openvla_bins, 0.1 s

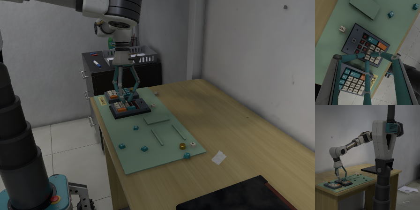R -137 -21 1086, 2 98 22, -93 10 -35, 22, tips 0 -17 199, 16 8 199, -15 7 199. Base. Camera 528, -2 -88 -47

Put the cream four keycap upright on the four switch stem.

128 128 128 128 128 128 40 128 128 128 128 128 128 127 129 128 128 128 128
